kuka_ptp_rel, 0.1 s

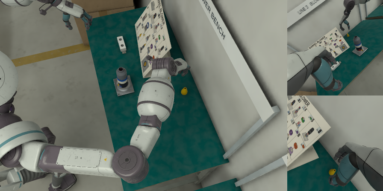R joints -35 129 74 91 77 -61 44, 896 -297 161, -1 -1 -100, 100 1 -1, 64, tips 21 16 153, 30 100 155, 6 100 155. L joints 151 66 -92 119 98 -68 19, 656 219 274, -1 0 -100, -80 60 0, 69, tips 22 -13 154, 30 -103 155, 6 -103 155. Torso joints 283. Base. Camera 330 -762 1340, 28 36 -89, 78 -63 -2

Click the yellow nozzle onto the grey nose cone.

R: PTP_REL {A1 -1.70, A2 0.17, A3 0.32, A4 -2.38, A5 0.88, A6 1.92, A7 -4.10}
L: GRIP(69.6)
